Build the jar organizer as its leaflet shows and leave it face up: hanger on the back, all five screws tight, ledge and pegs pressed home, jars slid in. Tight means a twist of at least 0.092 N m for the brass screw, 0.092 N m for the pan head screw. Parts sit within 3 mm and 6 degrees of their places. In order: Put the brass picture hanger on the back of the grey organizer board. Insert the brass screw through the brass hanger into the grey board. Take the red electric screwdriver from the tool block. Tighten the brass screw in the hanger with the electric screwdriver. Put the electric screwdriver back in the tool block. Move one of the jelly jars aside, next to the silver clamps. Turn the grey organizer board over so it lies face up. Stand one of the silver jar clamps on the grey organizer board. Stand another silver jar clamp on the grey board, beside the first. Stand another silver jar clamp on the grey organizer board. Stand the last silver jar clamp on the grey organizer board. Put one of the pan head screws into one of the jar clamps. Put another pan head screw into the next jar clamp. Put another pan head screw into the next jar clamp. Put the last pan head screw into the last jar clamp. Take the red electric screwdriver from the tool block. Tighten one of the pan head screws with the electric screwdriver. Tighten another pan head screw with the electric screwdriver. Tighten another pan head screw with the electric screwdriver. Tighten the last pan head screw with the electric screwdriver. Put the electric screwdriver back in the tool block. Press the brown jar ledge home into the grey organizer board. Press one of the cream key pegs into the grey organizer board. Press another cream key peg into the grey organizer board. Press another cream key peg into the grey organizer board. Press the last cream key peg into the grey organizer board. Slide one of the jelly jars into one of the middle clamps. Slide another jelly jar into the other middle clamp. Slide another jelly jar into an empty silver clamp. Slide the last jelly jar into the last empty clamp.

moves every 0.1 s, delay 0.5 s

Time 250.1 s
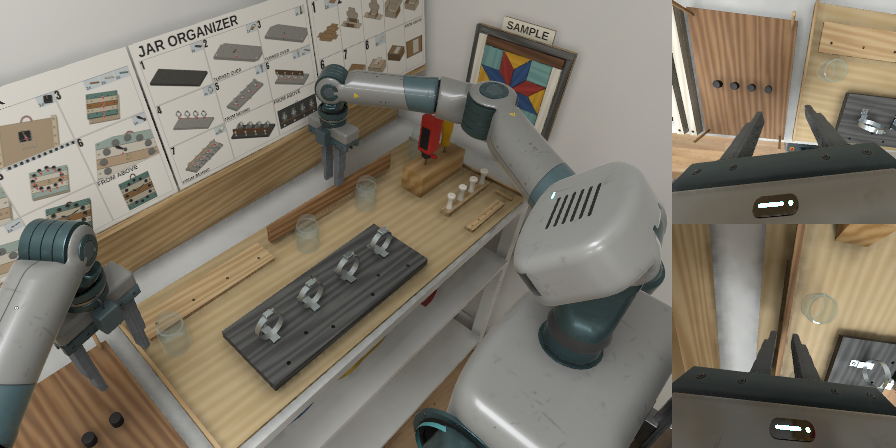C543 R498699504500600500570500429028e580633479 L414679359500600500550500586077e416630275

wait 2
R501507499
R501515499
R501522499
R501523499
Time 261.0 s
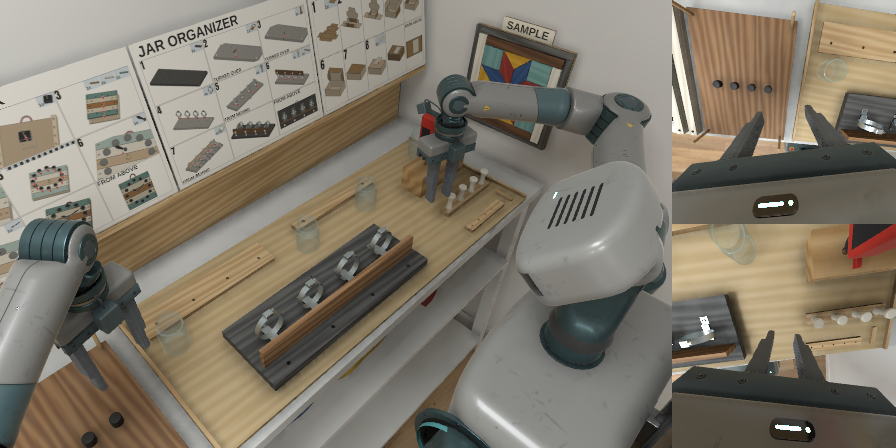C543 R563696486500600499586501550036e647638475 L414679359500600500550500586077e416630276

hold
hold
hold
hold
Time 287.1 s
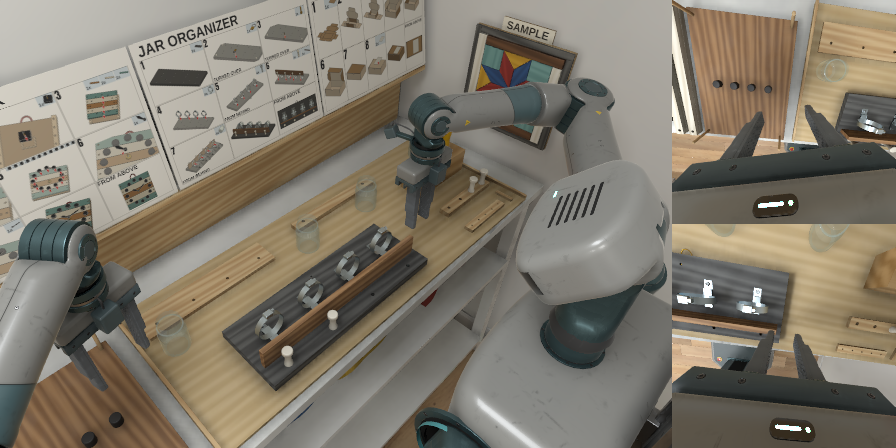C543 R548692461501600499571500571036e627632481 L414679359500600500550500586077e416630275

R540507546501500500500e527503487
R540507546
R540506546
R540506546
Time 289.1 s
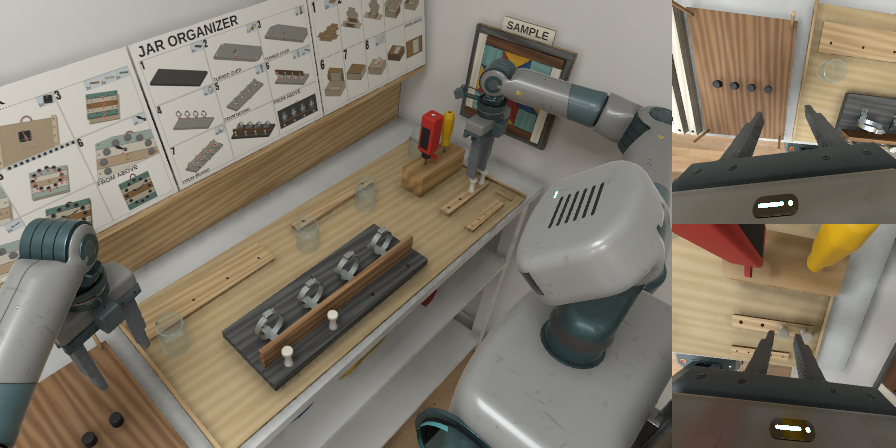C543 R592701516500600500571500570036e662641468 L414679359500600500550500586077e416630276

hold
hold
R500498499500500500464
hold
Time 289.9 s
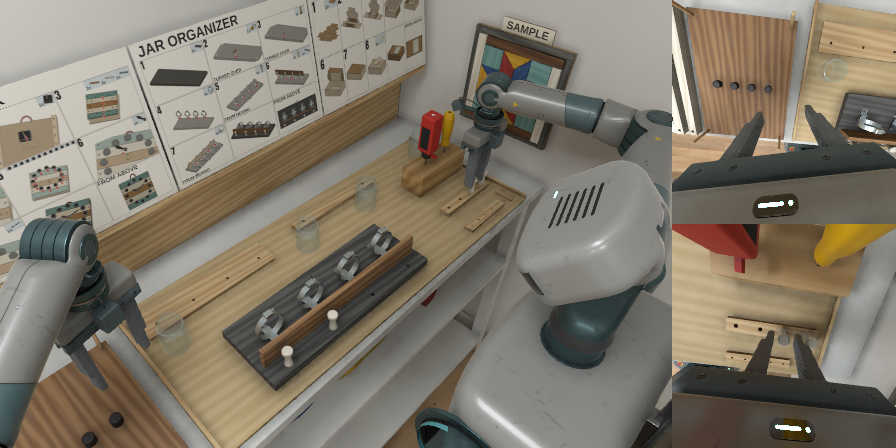C543 R592709516500600500571500570035e662643468 L414679359500600500550500586077e416630276

hold
hold
R500499498
hold
R500499498
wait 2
R500492498
R499483498
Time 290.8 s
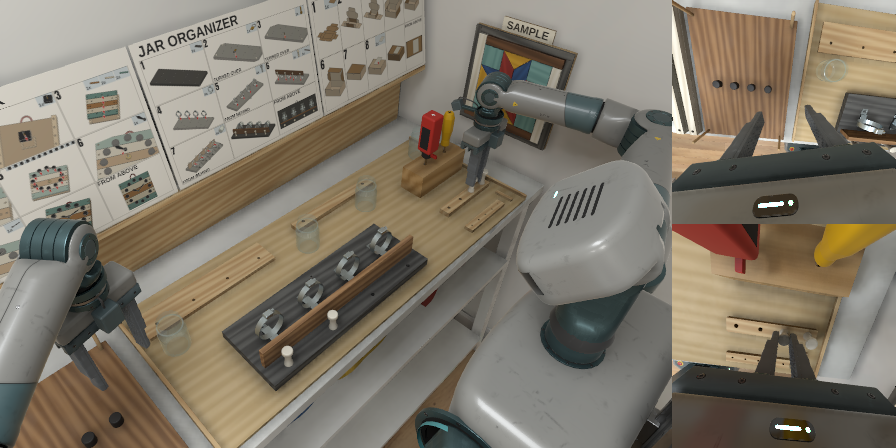C543 R592709516500600500571500570019e662643468 L414679359500600500550500586077e416630276

R496473495
R492467489
R482470475
R471477462e490490505
R464482454
R462484451
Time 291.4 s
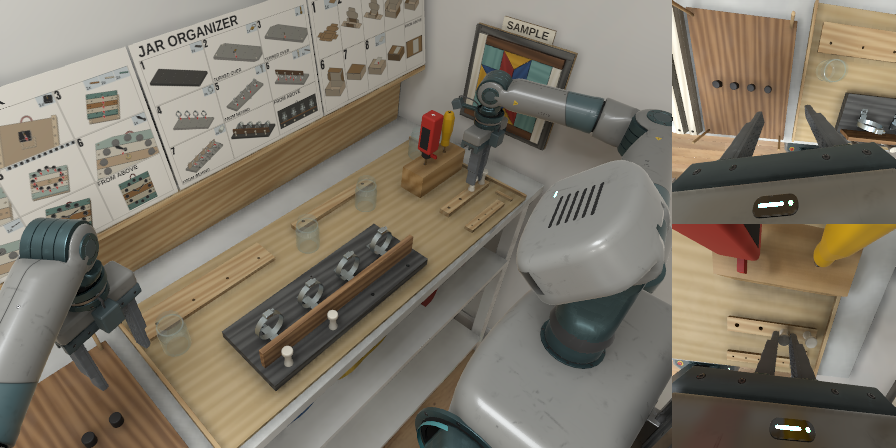C543 R592707516501600500571500570019e662642468 L414679359500600500550500586077e416630276

R461485450
R461485450
R461485450
R462486449
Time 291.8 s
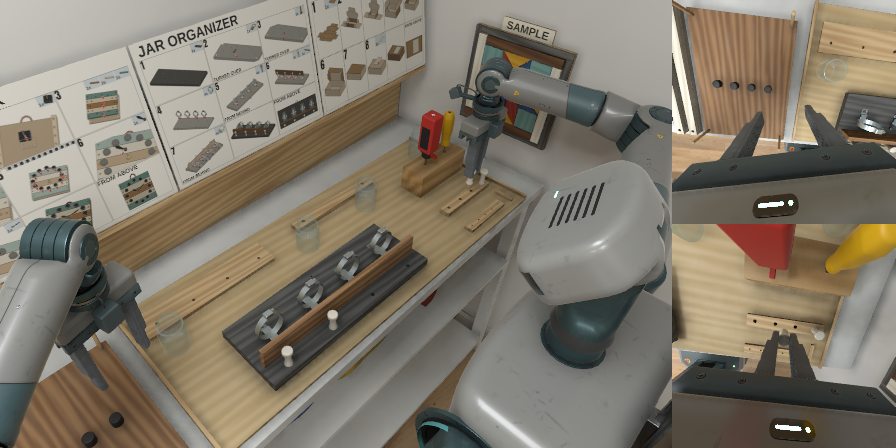C543 R586697509500600500571500570019e661640468 L414679359500600500550500586077e416630276

R461488449e465487514
R461489449
R461491449
R461493449
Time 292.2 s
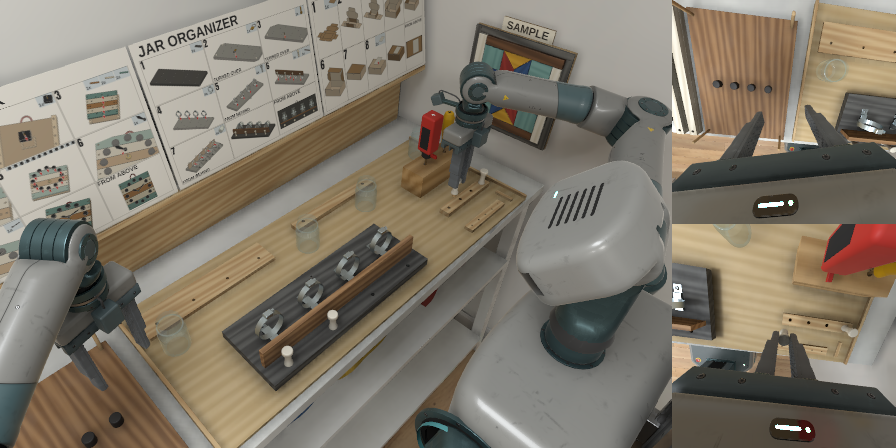C543 R573691491500600501571499570019e654637472 L414679359500600500550500586077e416630276

R460495449
R460497449e445487510
R460498449e442485507
R461499449
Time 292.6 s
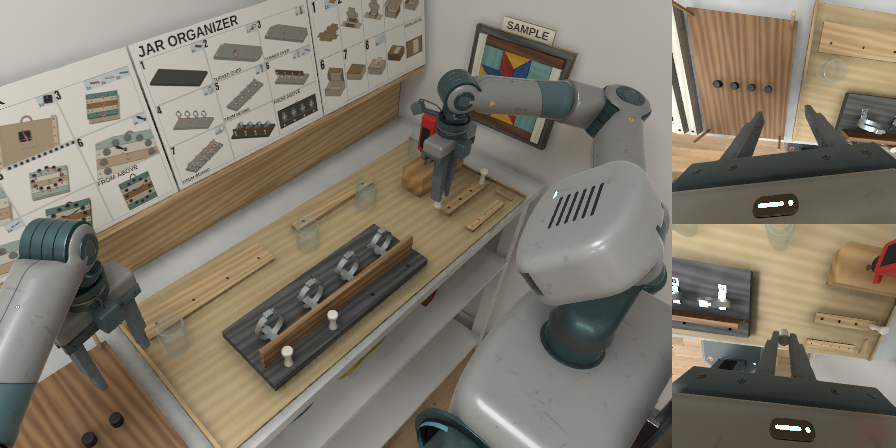C543 R559687473501600501571499570019e642633477 L414679359500600500550500586077e416630276

R461502450
R462507451
R465517453e439500497
R469524458e444505495
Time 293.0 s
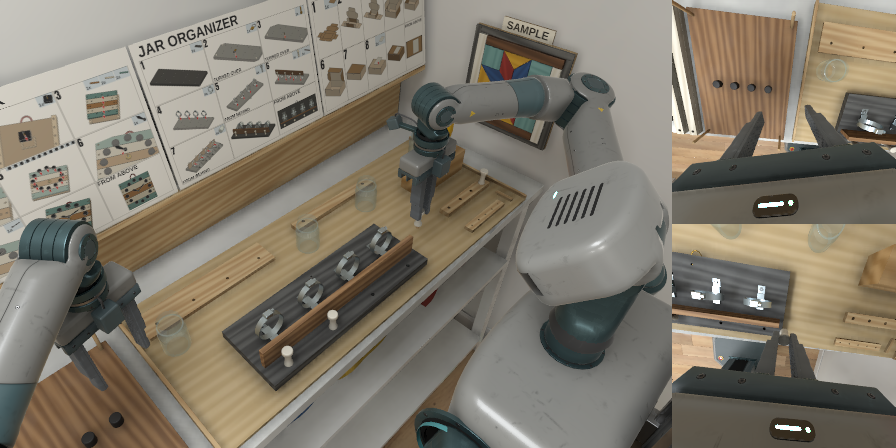C543 R545685455501600501571499570019e624628481 L414679359500600500550500586077e416630276

R476525467
R483521477
R492513488
R498506495
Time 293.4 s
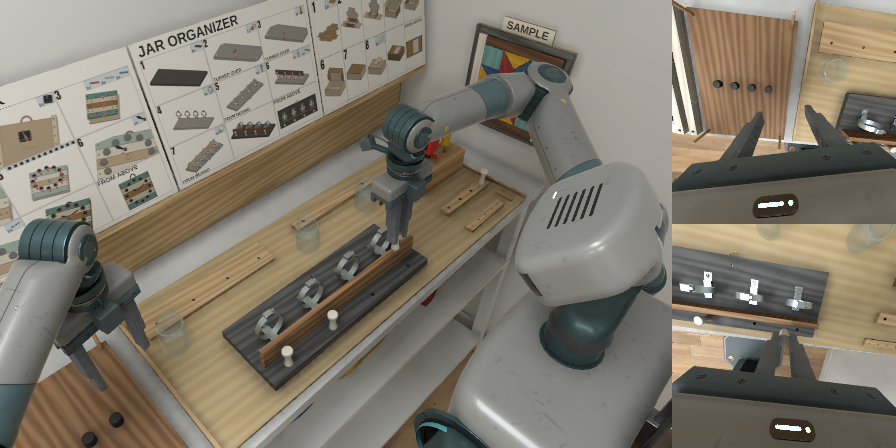C543 R530686437501600501571499570019e601624481 L414679359500600500550500586077e416630276

hold
R501499500500500501500
hold
R501499500
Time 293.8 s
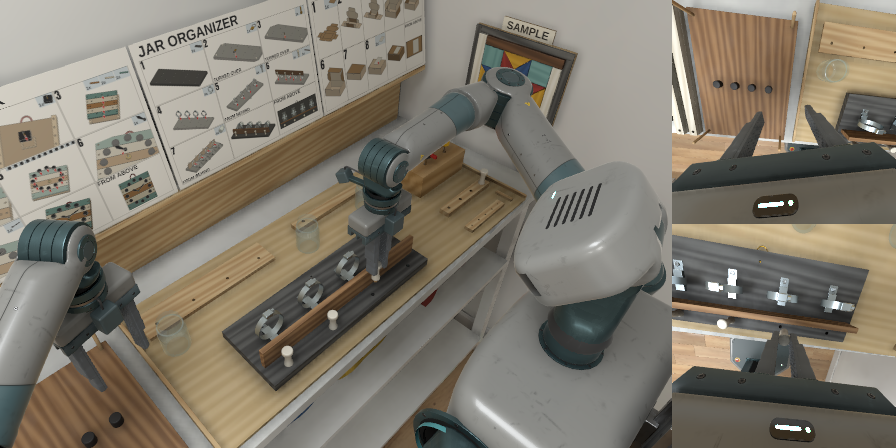C543 R520695424501600500571499570019e584626479 L414679358500600500550500586077e416630276

R501502500
R501504500
R502506500499500499500
R502506500
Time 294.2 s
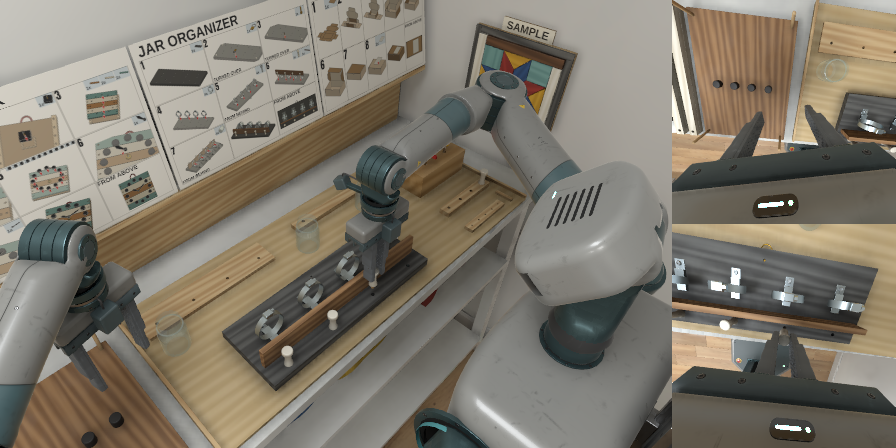C543 R520696422500600500571500570019e582627479 L414679359500600500550500586077e416630275

R502506500
R501506500
R501506500
R501506500499500499500
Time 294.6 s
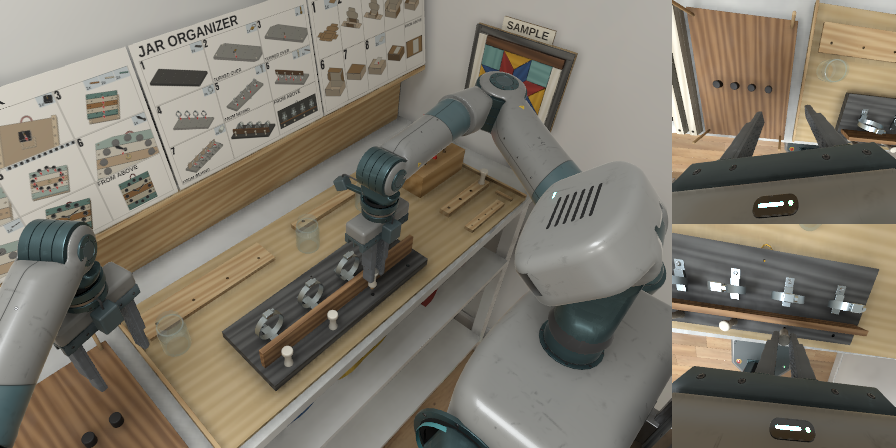C543 R520697422500600500571500570019e582628479 L414679358500600500550500586077e416630275

R501506500
R501506500
R501506500
R502506500
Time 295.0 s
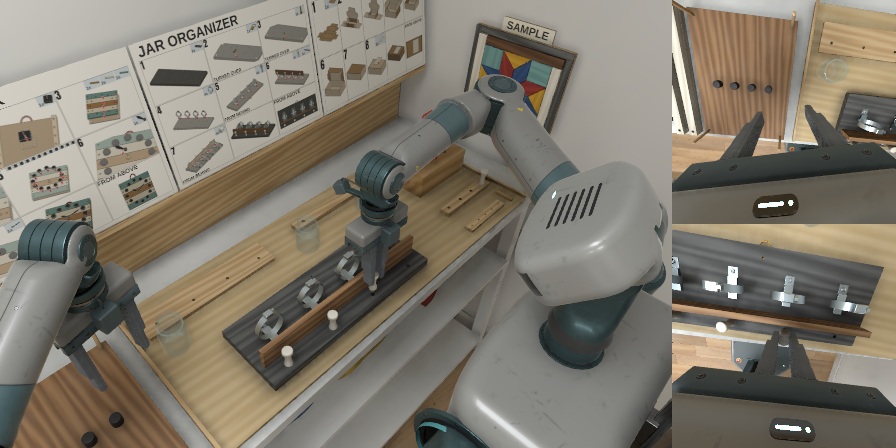C543 R520700422501600499571500570019e582630480 L414679359500600500550500586077e416630275

R502506500
R502508500
R501509500
R501508500
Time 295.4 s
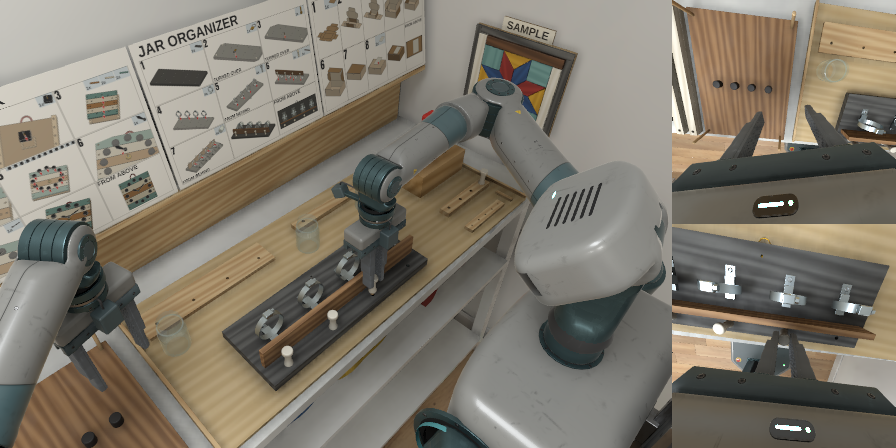C543 R520702423502600498571500570019e582632480 L414679359500600500550500586077e416630275

R501509500
R501509500
hold
hold
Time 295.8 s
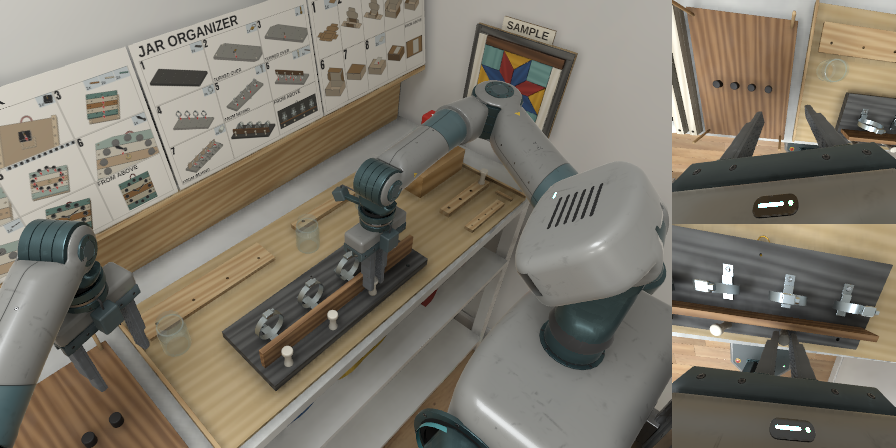C543 R520704423502600498571500570020e582633480 L414679358500600500550500586077e416630275

R501501500
R501498500
R501497500
hold
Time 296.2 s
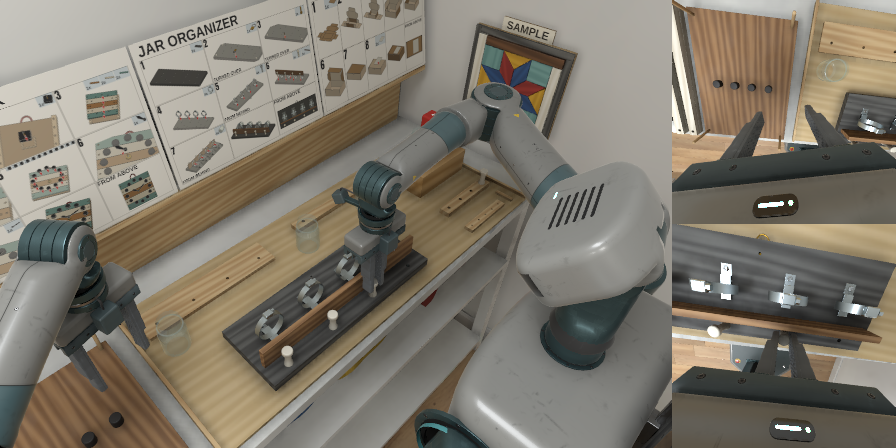C543 R520705423502600498571500570019e582634480 L414679358500600500550500586077e416630276

hold
R502499499
hold
hold
hold
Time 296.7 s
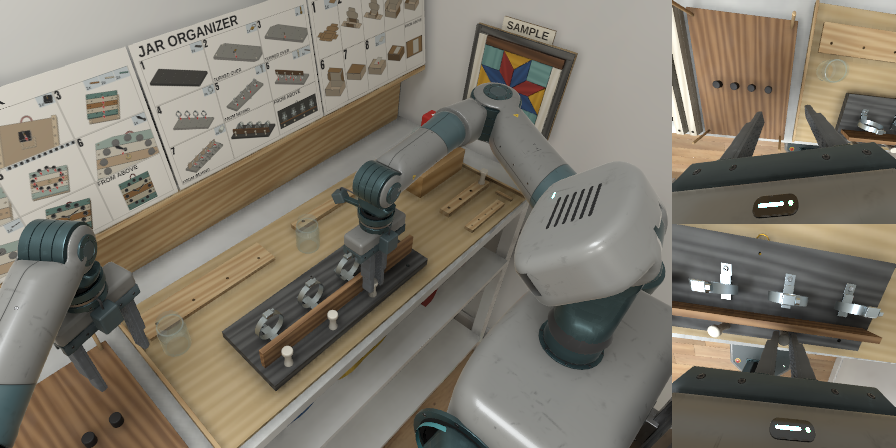C543 R520705423502600498571500570019e582634480 L414679359500600500550500586077e416630276

R501499500499500500517
hold
hold
hold
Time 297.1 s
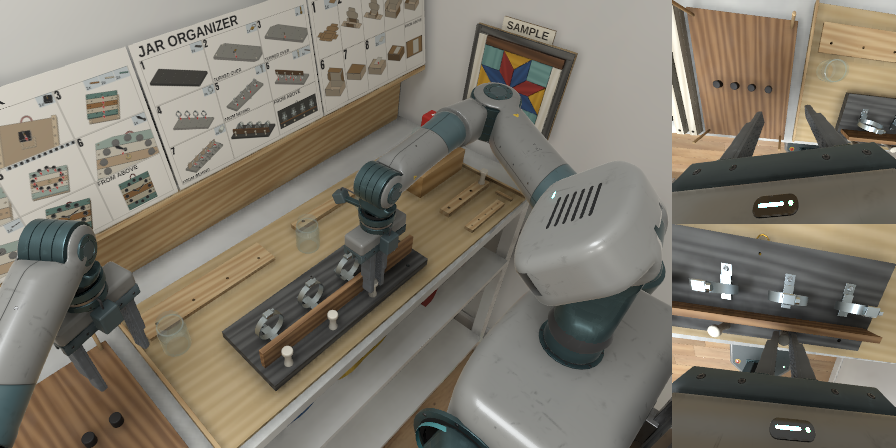C543 R520705423502600498571500570019e582634480 L414679359500600500550500586077e416630275

R501499499
R502490500501500500500
R503478502
R512471513
R523472527500501500500
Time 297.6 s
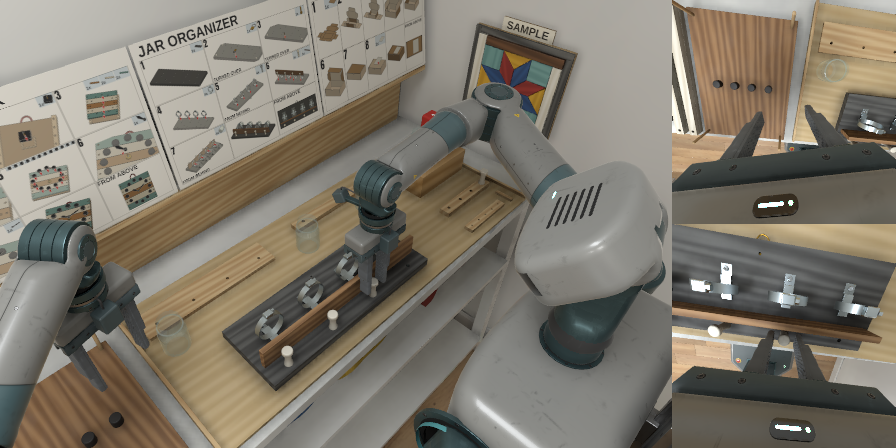C543 R520705423502600498571500570036e583634480 L414679358500600500550500586077e416630275

R533476539500502500500
R539479545e561495504
R541482547500502500500e564497501
R541485548501502500500e563499498
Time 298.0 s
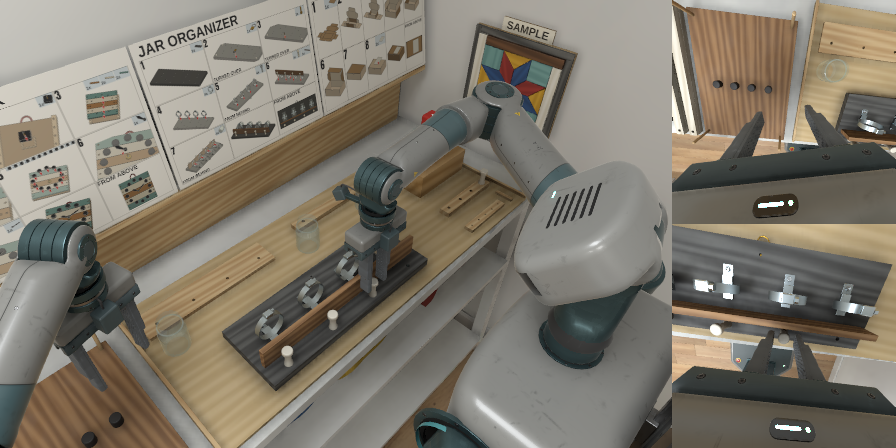C543 R520702423502600498571500570036e583632480 L414679359500600500550500586077e416630275

R541490548501502500500
R541495549501502500500
R541500549501502500500
R542504549501502500500
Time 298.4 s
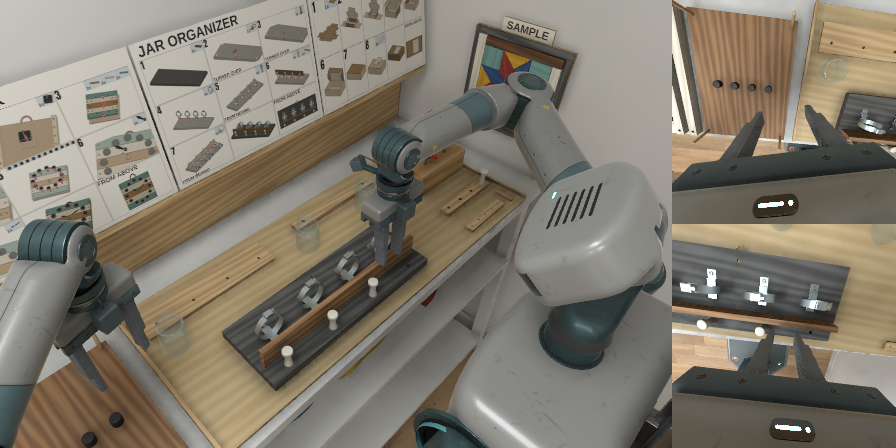C543 R530693435501600498572500569036e600629482 L414679359500600500550500586077e416630275

R541506549501502500500e546512488
R541507549501502499500e543510487
R541508548501502499500e539507486
R541508548501502500500
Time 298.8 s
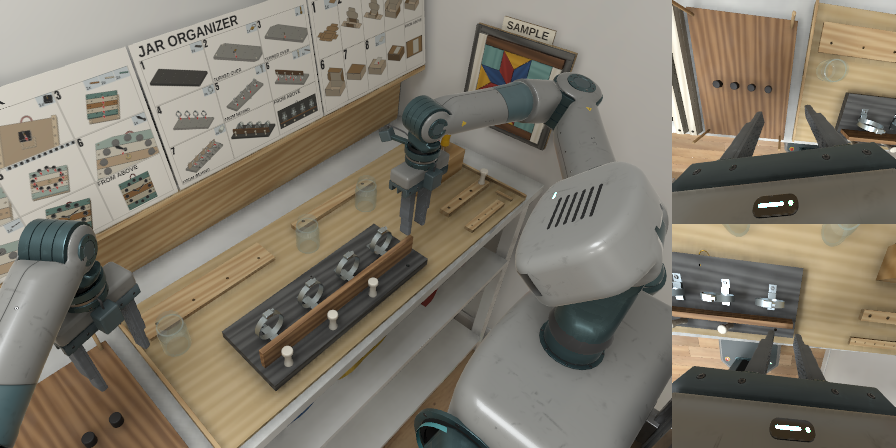C543 R544689453501600498574501567036e624630481 L414679359500600500550500586077e416631275

R541507548501502500500
R541508549501502500500
R541508549501502500500
R540508549502502500500
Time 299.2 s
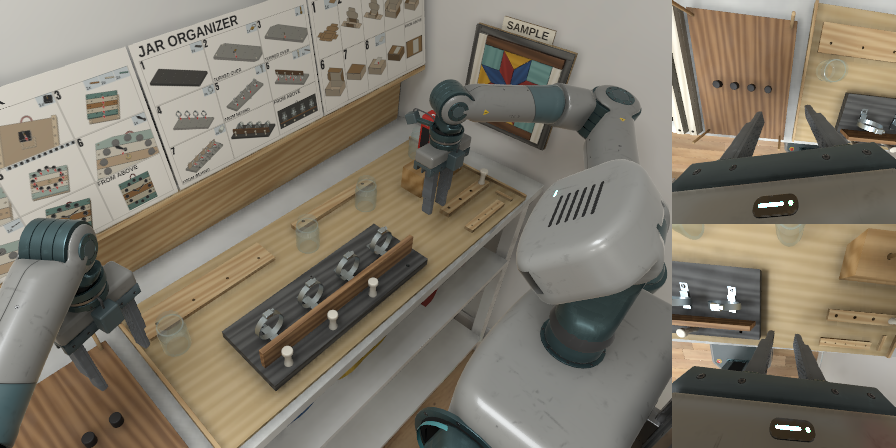C543 R558691471500600498575501566036e642635477 L414678359500600500550500586077e416630275

R540508548502502500500
R540508548502502500500
R540507548501503500500
R539507547
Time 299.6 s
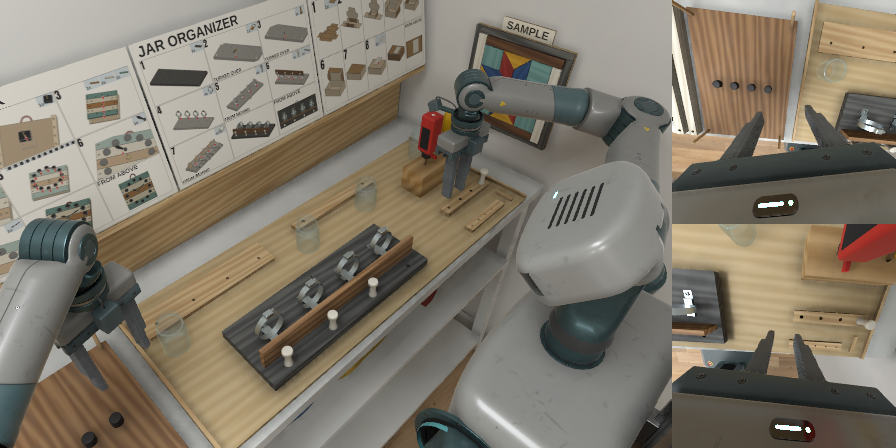C543 R573694489500600498577501564036e655638472 L414679359500600500550500586077e416630276

R533505540501502499500
R525504530
R514502518
hold
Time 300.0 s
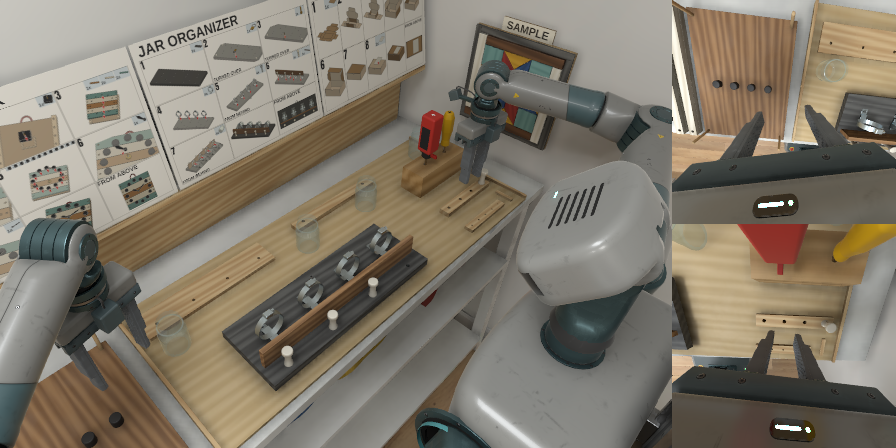C543 R587697507500600499578501562036e662641468 L414679359500600500550500586077e416630276

hold
hold
hold
hold
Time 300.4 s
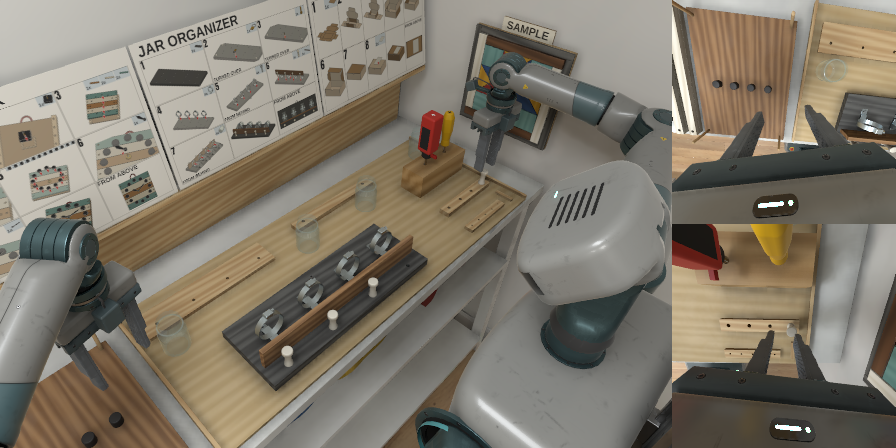C543 R600700523500600499580501560036e663642467 L414679359500600500550500586077e416630276

hold
R500508499
R500517498
R500522498e500501500 Le500499502
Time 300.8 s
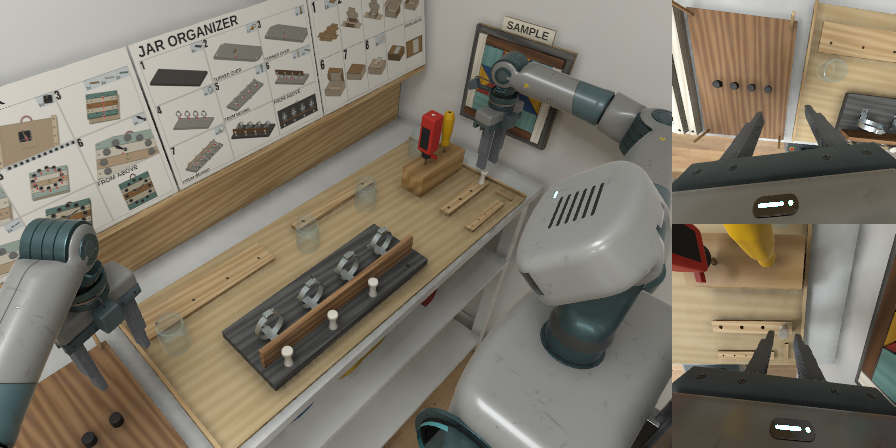C543 R601700525500600499580500560036e663642467 L414679359500600500550500586077e416630276

R500520498
R500511499
R500505499
R500500499
hold
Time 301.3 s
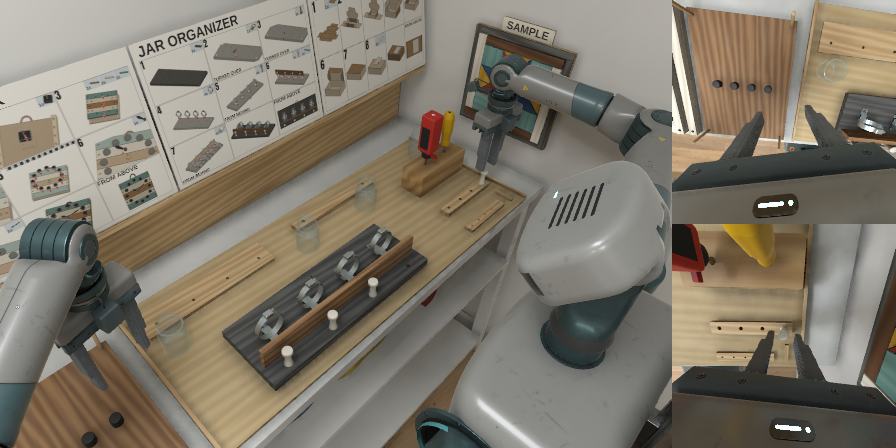C543 R601703525500600500580500560036e663642467 L414679359500600500550500586077e416630276

R500498499501500500464
hold
hold
hold
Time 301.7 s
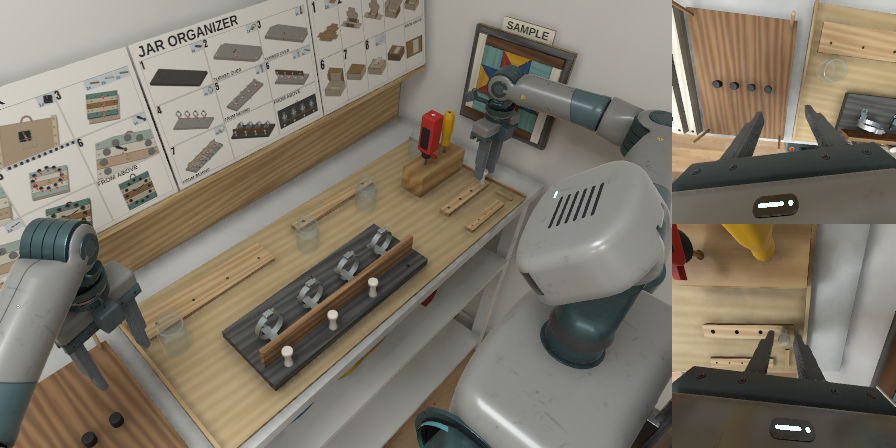C543 R601709525500600500580500560036e663642467 L414679359500600500550500586077e416630276

hold
hold
R500492499
R500484499
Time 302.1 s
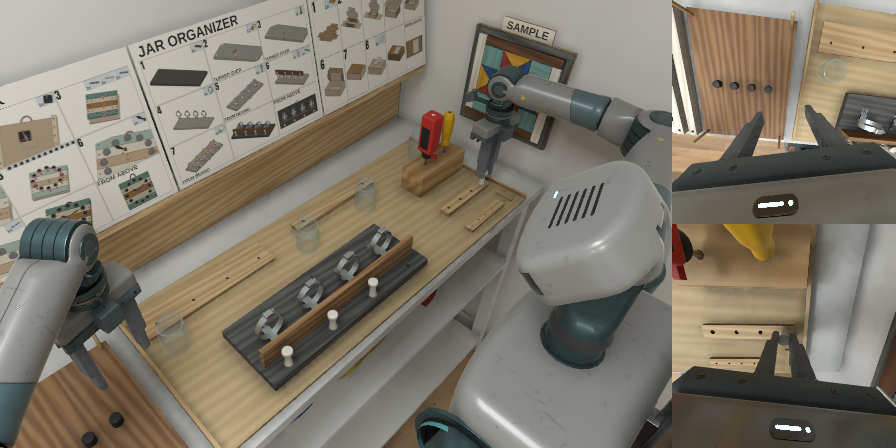C543 R601709525500600500580500560020e664642467 L414679359500600500550500586077e416630276

R498474496
R494470490
R484475477500499500500
R473483463
R466490454499498500500
R463492450499497500500
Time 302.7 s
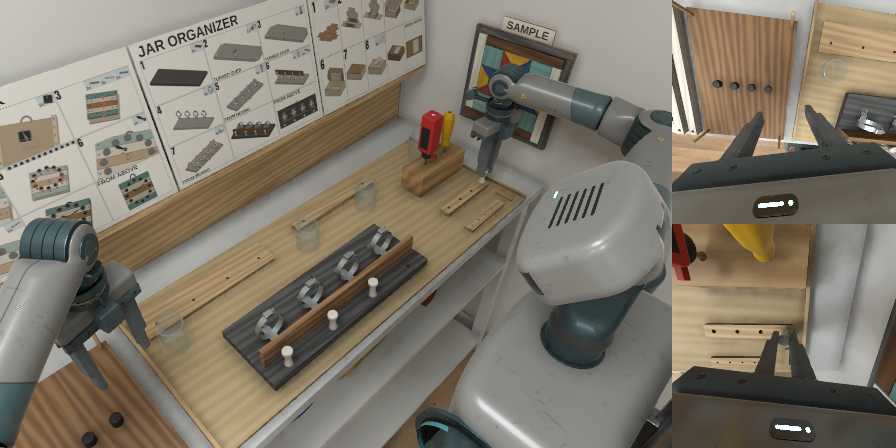C543 R601707525500600500580500560020e664642467 L414679359500600500550500586077e416630276

R463493450
R463493449499497501500e487493507
R463494449
R463493449499497501500
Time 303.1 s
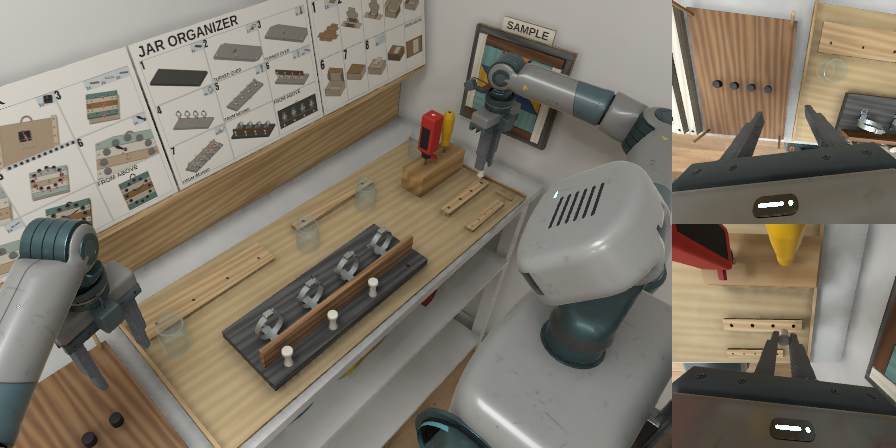C543 R596698518500600501580499560020e664641467 L414679359500600500550500586077e416630276

R463494450
R463493450499497500500
R463493450
R463493450499497500500
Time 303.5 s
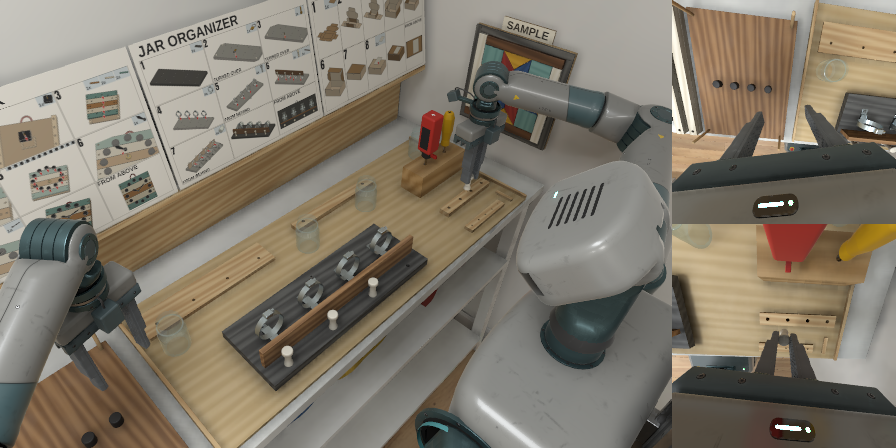C543 R583696501501600501578499563020e661640468 L414679359500600500550500586077e416630276

R463493450e461488515
R463494450499497501500
R463493450
R463494450499497500500
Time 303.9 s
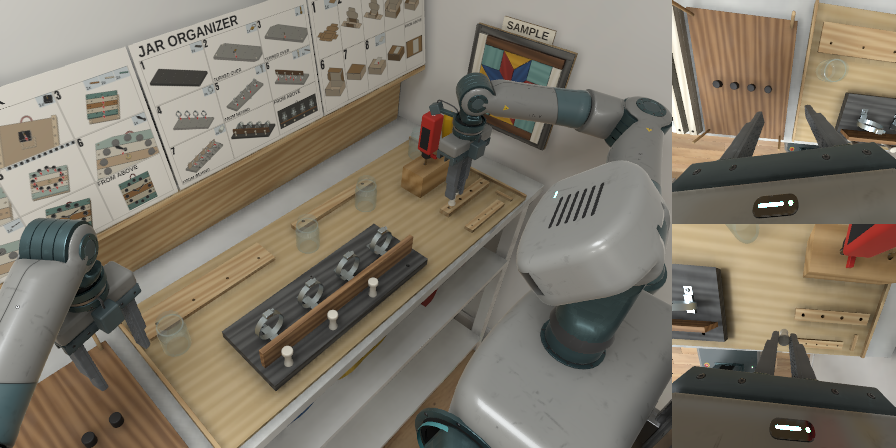C543 R570694483500600501576499565020e653638472 L414679359500600500550500586077e416630276

R465499452
R469505457499498500500
R479514471499498501500e466501505
R490518485
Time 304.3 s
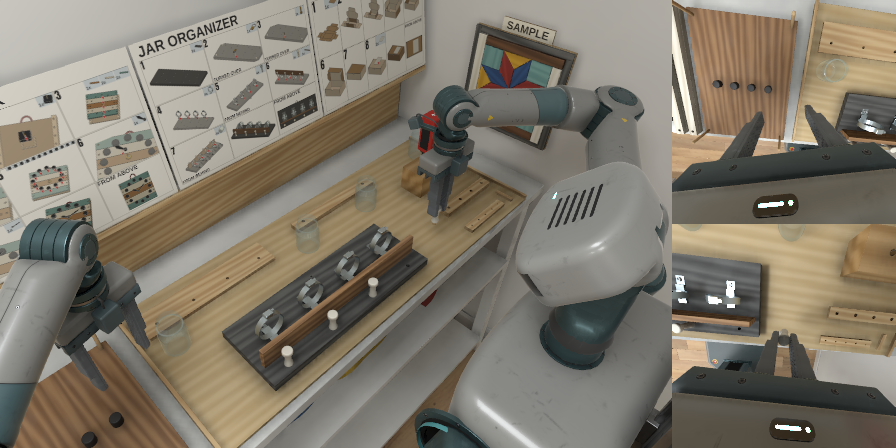C543 R556691465500600501574499568020e640634478 L414679359500600500550500586077e416630276

R498515495
hold
hold
hold
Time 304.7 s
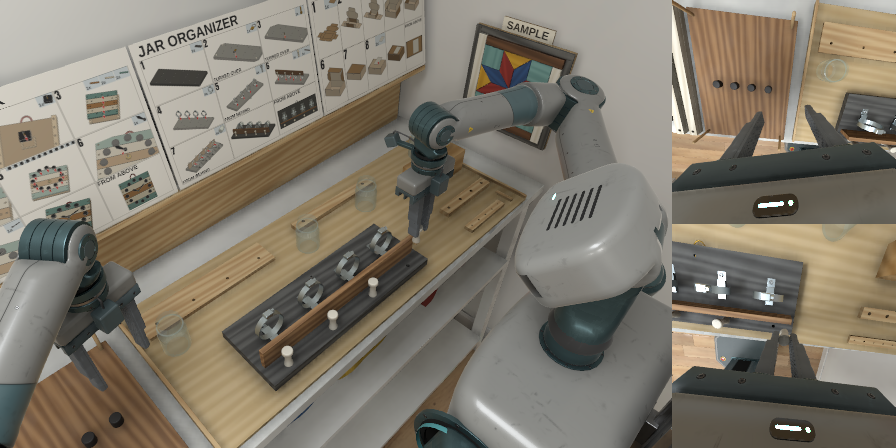C543 R544691447501600501572499570020e620631481 L414679359500600500550500586077e416630276

R501500500
R501502500
R502504500500500499500
R501505499
